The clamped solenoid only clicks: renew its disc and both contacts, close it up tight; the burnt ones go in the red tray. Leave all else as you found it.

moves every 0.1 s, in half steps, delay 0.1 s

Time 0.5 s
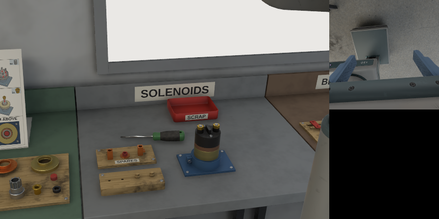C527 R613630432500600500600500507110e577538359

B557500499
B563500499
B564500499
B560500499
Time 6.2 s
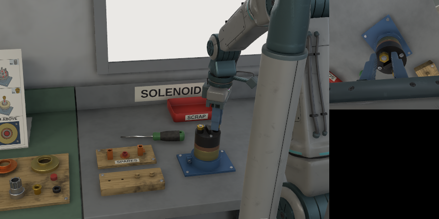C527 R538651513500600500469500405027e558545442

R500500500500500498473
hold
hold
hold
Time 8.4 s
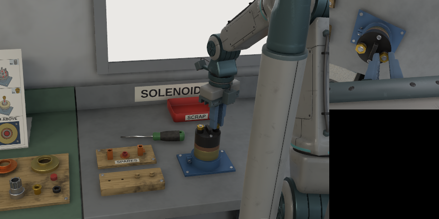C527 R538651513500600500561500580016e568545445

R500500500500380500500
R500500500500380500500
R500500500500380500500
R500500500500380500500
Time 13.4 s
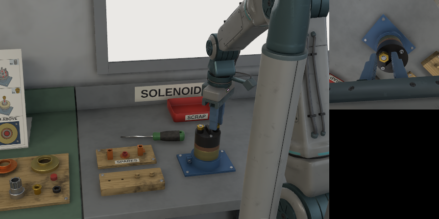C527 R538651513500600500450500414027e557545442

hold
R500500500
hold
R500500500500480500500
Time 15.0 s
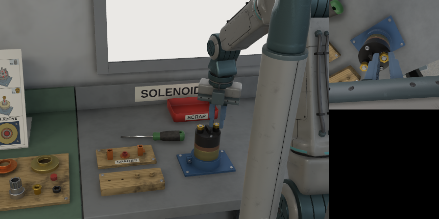C527 R538651513500600499600500508016e564545444

R500500502502380500500
R498500502500380500500
R498500502500378500500
R498500500500378500500
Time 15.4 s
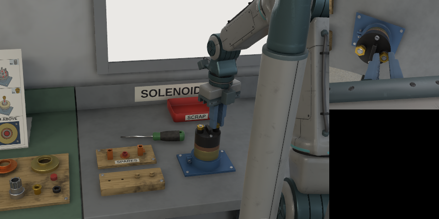C527 R538651513500600499569500572016e567545445

R498500500502380500500
R498500500502380500500
R498500500500380500500
R498500500500380500500
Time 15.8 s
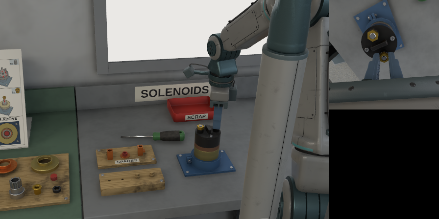C527 R538651513500600500493500600016e571545446

R498500500500380500500e528506510
R500500500500380500500
R500500500500380500500
R500500500500384500500
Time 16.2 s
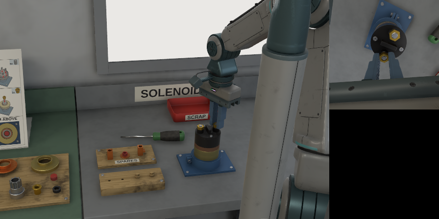C527 R538651513500600500422500562016e576547448

R500500500500392500500
R500500500500420500500
R500500500500458500500
hold
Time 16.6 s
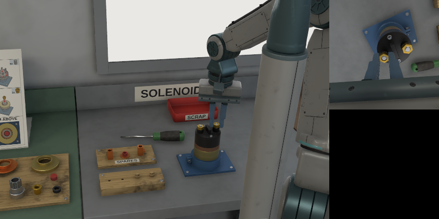C527 R538651513500600500400500502016e580548449

hold
hold
R500500500500502500511
hold
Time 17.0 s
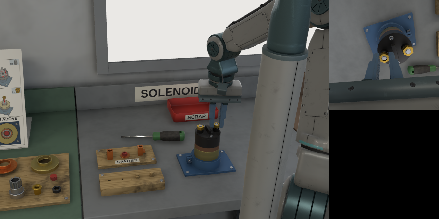C527 R538651513500600500400500500027e580548450

hold
hold
R500500500500520500500
R500500500500554500500
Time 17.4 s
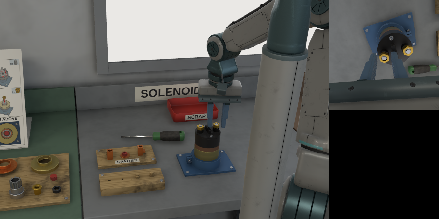C527 R538651513500600500400500504027e580548449

R500500500500588500500
R500500498500608500500
R500500500500618500500
R500500500500620500500
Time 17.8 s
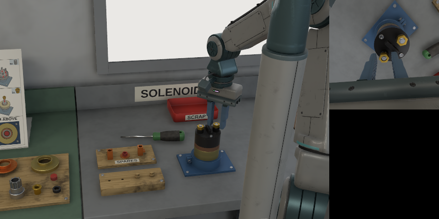C527 R538651513500600500433500574027e575546448

R500500500500620500500
R500498500500620500500
R500500500500620500500
R500500500500620500500
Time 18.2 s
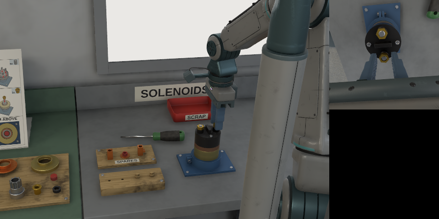C527 R538651513500600500499500600027e570546446

R500500500500620500500
R500498500500620500500
R500500500500620500500
R500500500500620500500
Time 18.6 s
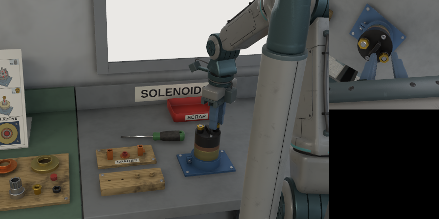C527 R538651513500600500580500560027e567545445

R500500498500620500500
R500500500500620502500
R500500500500620502500
R500500500500620500500
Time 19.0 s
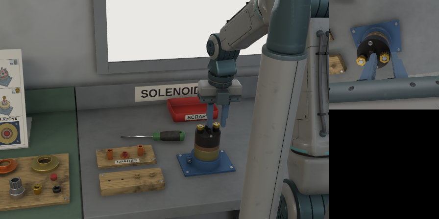C527 R538651513500600500598500482027e563545443

R500500500500620500500
R500500500500620500500
R500500500500620500500
R500500500500620500500
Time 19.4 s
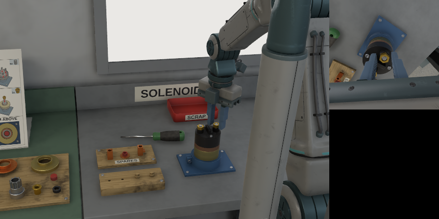C527 R538651513500600500561500421027e560545443

R500500500500620500500
R500500500500620500500
R500500500500616500500
R500500500500606500500
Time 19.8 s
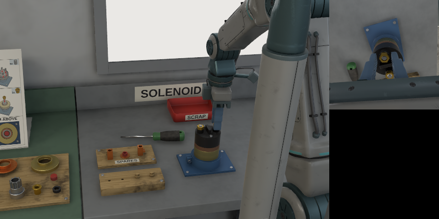C527 R538651513500600500484500401027e557545442

R500500500500580502500
R500500500500542500500
hold
hold
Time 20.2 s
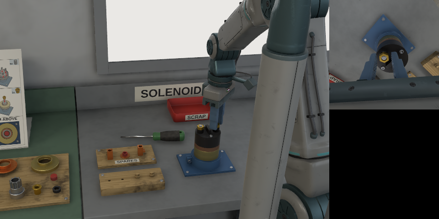C527 R538651513500600500449500414027e556545442

R502500500500498500473
hold
hold
hold
R502500500500480500500
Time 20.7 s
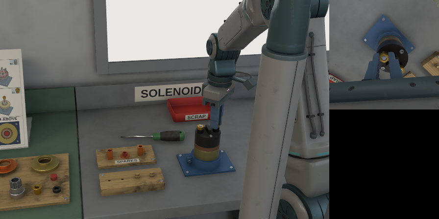C527 R538651513500600500450500413016e556545441

R500500500500446500500
R502500500500412500500
R502500500500392500500
R502500500500382500500
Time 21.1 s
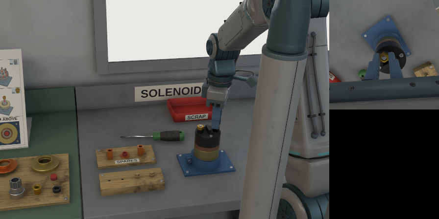C527 R538651513500600500500500400016e558545442

R502500500500380500500
R502500500500380500500e521500507
R500500502500380500500
R500500502500380500500
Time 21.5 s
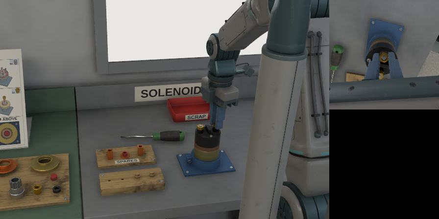C527 R538651513500600500566500425016e562545443

R500500502500380500500
R500500502500380500500
R500500502500380500500
R500500502502380500500
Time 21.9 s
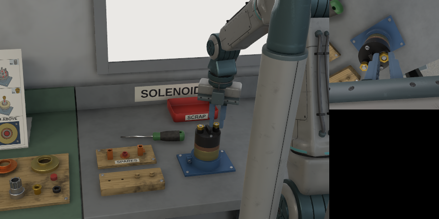C527 R538651513500600499600500508016e564545444

R500500502502378500500
R498500502500378500500
R498500502500380500500
R498500502500380500500
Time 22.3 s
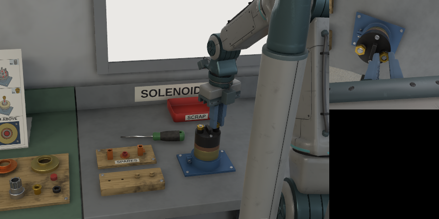C527 R538651513500600499561500579016e567545445

R498500502500380500500
R498500502500380500500
R498500500502380500500
R498500500500380500500
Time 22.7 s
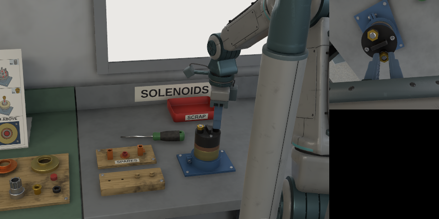C527 R538651513500600499493501600016e571545446

R498500500500380500500
R498500500500380500500
R498500500500380500500e530506512
R498500498500384500500
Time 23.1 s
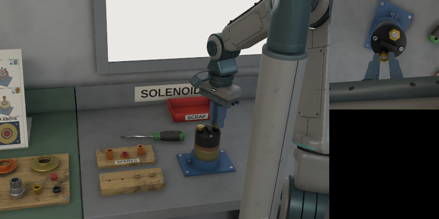C527 R538651513501600500416501554016e575546448

R500500498500392500500
R500500498500420500500
R500500498500458500500
hold
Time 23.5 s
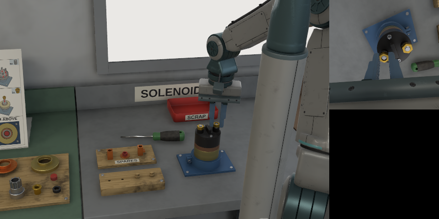C527 R538651513501600500400500502016e580548449

hold
hold
R500500498500502500511
hold
